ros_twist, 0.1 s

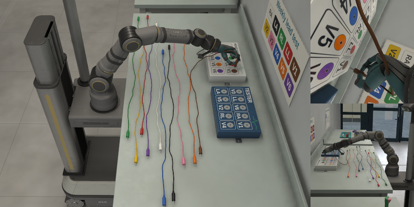R 684 37 942, 54 -70 -47, 79 62 0, 2, tips 15 28 90, 16 49 92, 5 37 53. Base. Camera 333 -1155 1917, -1 69 -72, 100 1 -1

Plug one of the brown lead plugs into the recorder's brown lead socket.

twist: {linear: {x: 0.011, y: -0.003, z: -0.031}, angular: {x: 0.00, y: -0.26, z: 0.00}}
gripper: {position: 0.000}
thumb: {thumb_x: 0.000, thumb_y: 0.000, thumb_z: 0.000}
index: {index_x: 0.000, index_y: 0.000, index_z: 0.000}
middle: {middle_x: 0.000, middle_y: 0.000, middle_z: 0.000}
cmd_vel: {linear: {x: 0.000, y: 0.000}, angular: {z: 0.00}}
